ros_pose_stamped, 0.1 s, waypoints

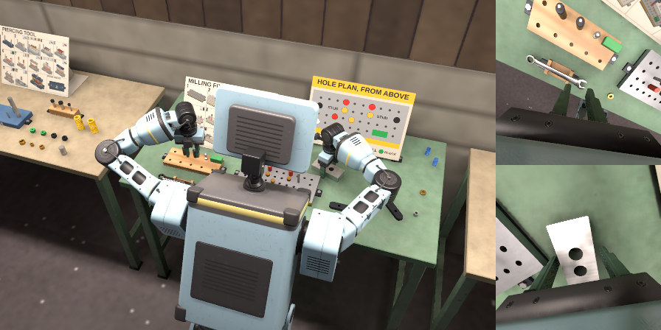R 584 -176 16, 0 0 -100, 94 -35 0, 76. L 378 338 166, 0 0 -100, 24 -97 0, 29. Base. Camera -763 -315 1468, 64 24 -73, 31 -95 -4
right_pose: {position: {x: 0.5836, y: -0.1759, z: 0.0160}, orientation: {x: -0.821, y: -0.570, z: -0.001, w: 0.001}}
right_gripper: {position: 0.0756}
left_pose: {position: {x: 0.3781, y: 0.3378, z: 0.1660}, orientation: {x: 0.993, y: 0.121, z: 0.002, w: 0.001}}
left_gripper: {position: 0.0285}
base: {forward: 0.0000, left: 0.0000, turn_left: 0.000}

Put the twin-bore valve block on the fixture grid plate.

right_pose: {position: {x: 0.5837, y: -0.1760, z: 0.0164}, orientation: {x: -0.821, y: -0.571, z: -0.001, w: 0.001}}
right_gripper: {position: 0.0355}
left_pose: {position: {x: 0.3782, y: 0.3374, z: 0.1661}, orientation: {x: 0.993, y: 0.119, z: 0.000, w: 0.001}}
base: {forward: -0.0001, left: 0.0001, turn_left: 0.000}
